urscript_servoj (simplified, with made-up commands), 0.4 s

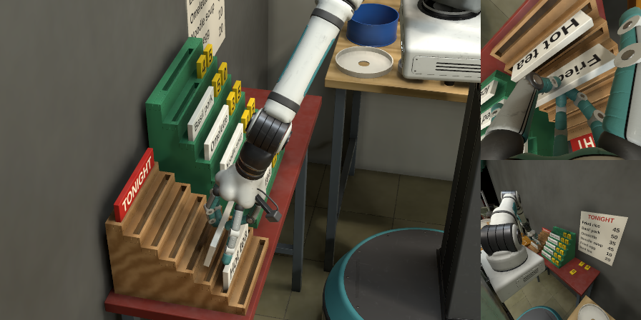R joints -56 62 72 -32 39 85, 513 531 143, 37 -4 -93, 92 -9 37, 11, tips 0 -13 146, 104 -34 136, 8 11 146, -8 11 146, -104 -34 137. Torso joints 779. Base. Camera 287 1773 1191, 12 -81 -58, -99 -14 -1
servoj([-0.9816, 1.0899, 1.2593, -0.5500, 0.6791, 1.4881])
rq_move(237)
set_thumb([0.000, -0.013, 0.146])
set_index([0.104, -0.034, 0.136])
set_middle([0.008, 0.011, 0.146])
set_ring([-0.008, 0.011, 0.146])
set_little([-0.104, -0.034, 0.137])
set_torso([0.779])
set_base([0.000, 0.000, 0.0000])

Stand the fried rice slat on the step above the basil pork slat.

servoj([-0.9127, 0.8561, 1.4901, -0.5763, 0.6787, 1.4397])
rq_move(254)
set_thumb([0.000, -0.008, 0.143])
set_index([0.097, -0.031, 0.141])
set_middle([0.007, 0.008, 0.145])
set_ring([-0.007, 0.008, 0.144])
set_little([-0.098, -0.032, 0.140])
